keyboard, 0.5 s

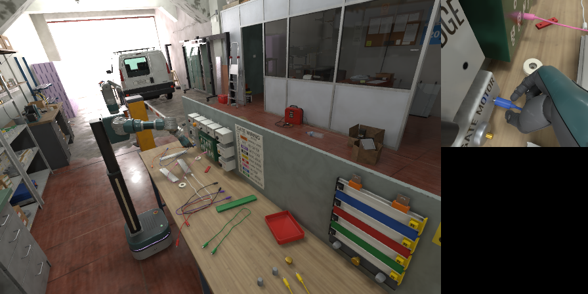R -352 819 1781, 41 80 44, 48 22 -85, 7, tips 13 33 124, 15 65 125, 6 45 62, -10 43 56, -22 42 51. Base. Camera 1763, -5 44 90, 99 11 0

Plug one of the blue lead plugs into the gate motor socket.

> a4 f14 k1 q1 z3 thumb 1 -2 0 middle 0 -3 9 ring 0 -4 8 little 0 -1 6
